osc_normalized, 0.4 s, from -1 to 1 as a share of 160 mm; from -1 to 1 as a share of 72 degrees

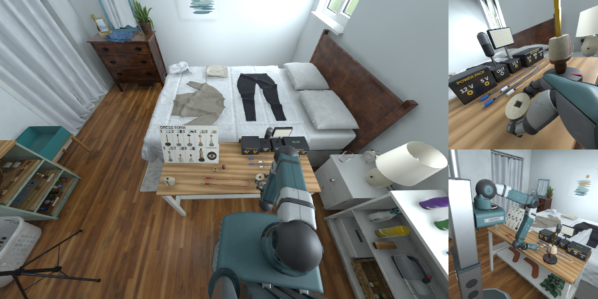R 491 -16 35, 68 48 -56, 58 -82 0, 61, tips 14 9 124, 21 85 126, 4 85 126. Base. Head 7 55. Camera 12 182 1019, 58 7 -81, 12 -99 0

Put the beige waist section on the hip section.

[0.048, -0.130, 0.568, -0.046, 0.068, -0.004, 0.04, 0.000, 0.000, 0.000, 0.000, 0.000, 0.000, 0.000, 0.000, 0.000, 0.000, 0.000, 0.000, 0.000, 0.000]
